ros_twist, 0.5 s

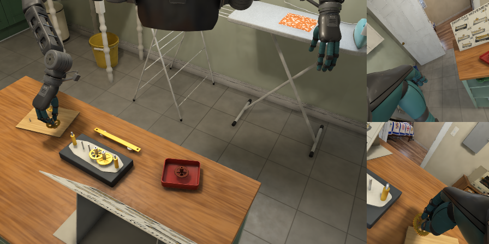R 430 -454 89, 0 0 -100, 87 -49 0, 3, tips 15 38 125, 24 56 125, 6 55 125, -10 43 56. L 381 467 377, 0 0 -100, -100 0 0, 96, tips 15 12 123, 21 -106 124, 4 -106 125, -13 -107 122. Base. Camera 1291 45 906, -73 0 -68, -3 100 3

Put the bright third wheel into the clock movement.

right_twist: {linear: {x: 0.057, y: 0.086, z: 0.115}, angular: {x: 0.00, y: 0.00, z: 0.00}}
right_gripper: {position: 0.000}
right_thumb: {thumb_x: 0.000, thumb_y: 0.000, thumb_z: 0.000}
right_index: {index_x: 0.000, index_y: 0.000, index_z: 0.000}
right_middle: {middle_x: 0.000, middle_y: 0.000, middle_z: 0.000}
right_ring: {ring_x: 0.000, ring_y: 0.000, ring_z: 0.000}
left_twist: {linear: {x: 0.000, y: 0.000, z: 0.000}, angular: {x: 0.00, y: 0.00, z: 0.00}}
left_gripper: {position: 0.096}
left_thumb: {thumb_x: 0.000, thumb_y: 0.000, thumb_z: 0.000}
left_index: {index_x: 0.000, index_y: 0.000, index_z: 0.000}
left_middle: {middle_x: 0.000, middle_y: 0.000, middle_z: 0.000}
left_ring: {ring_x: 0.000, ring_y: 0.000, ring_z: 0.000}
cmd_vel: {linear: {x: 0.000, y: 0.000}, angular: {z: 0.000}}
